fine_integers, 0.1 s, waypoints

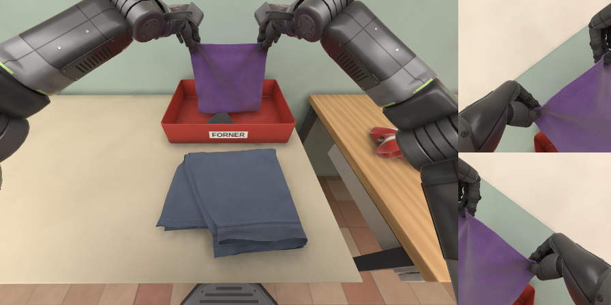R 766 -101 264, 56 17 -81, 79 17 59, 0, tips 16 37 125, 21 52 126, 2 47 125, -13 47 122, -27 49 109. L 765 102 263, 56 -17 -81, -79 17 -59, 0, tips 15 -41 124, 21 -51 126, 4 -49 125, -13 -47 121, -28 -49 109. Base. Head 0 34. Camera 208 0 398, 66 0 -75, 0 -100 0
76582,-10059,26374,16741,21116,7238,0,1581,3726,12517,2083,5176,12606,232,4671,12517,-1257,4689,12174,-2725,4851,10918,76542,10208,26310,-16800,21051,-7158,0,1501,-4084,12414,2111,-5145,12597,358,-4907,12471,-1252,-4682,12116,-2804,-4868,10930,0,0,0,-9,6011

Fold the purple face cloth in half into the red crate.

76535,-10154,26425,16710,21125,7256,0,1943,7344,10722,1875,2942,11580,505,3787,11989,-1257,4766,12175,-2713,4925,10917,76502,10224,26327,-16791,21016,-7152,29,1987,-7416,10638,1898,-2986,11569,482,-4015,11982,-1251,-4757,12113,-2797,-4864,10930,3,-18,-2,-21,6009
